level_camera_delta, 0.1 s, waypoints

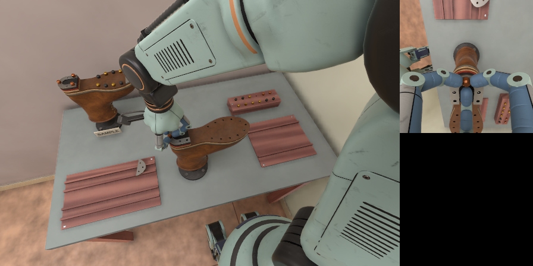R -86 478 266, 0 100 0, 27 0 96, 14, tips 0 -15 132, 12 8 132, -13 8 133. Base. Head -14 60. Camera 747, 0 86 50, 100 0 0

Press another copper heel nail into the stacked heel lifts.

R505491505500500500504t500499501i502501501m498501500 B500500500 E498499
